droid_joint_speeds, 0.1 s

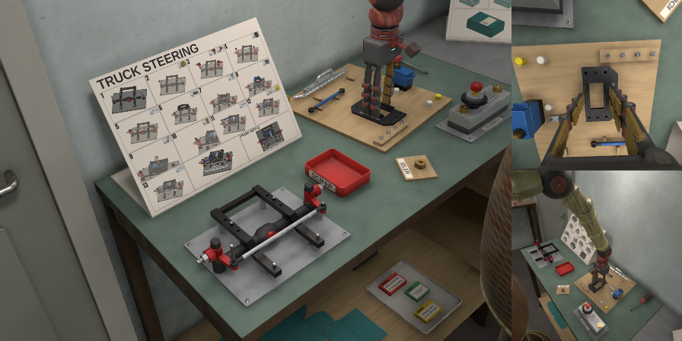R joints 8 38 37 77 0 29 -19, 626 -87 917, -1 0 -100, -19 98 0, 51. Torso joints 415. Base. Camera -200 773 1621, 68 -40 -61, -55 -83 -7

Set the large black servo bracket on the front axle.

[0.00, -0.14, -0.02, 0.08, 0.00, 0.07, 0.00, 0.68, 0.000, 0.000, 0.000, 0.00]
